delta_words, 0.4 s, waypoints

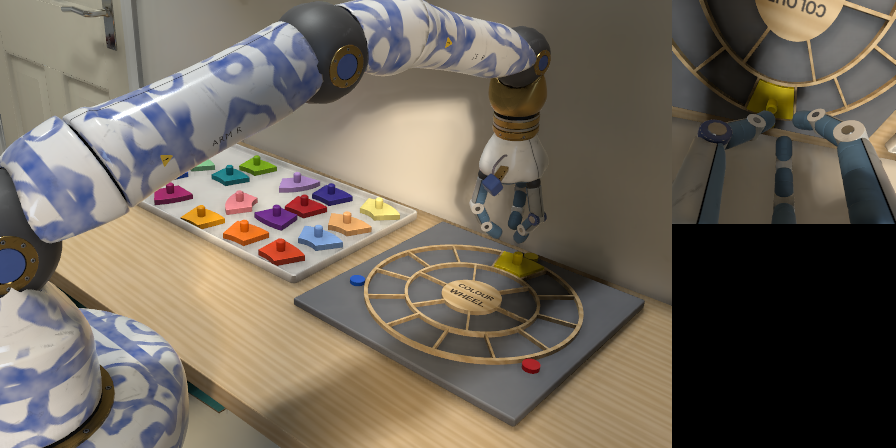R 260 465 943, 10 99 9, -52 -3 86, 22, tips 0 -19 147, 16 9 147, -16 9 146. Base. Camera 543, 1 44 90, 100 -3 0

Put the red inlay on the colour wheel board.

R left 145 up 6 away 69 tipnear 5 ccw 1 tipleft 4 close 1t500500500i500500500m500499500 B500500500
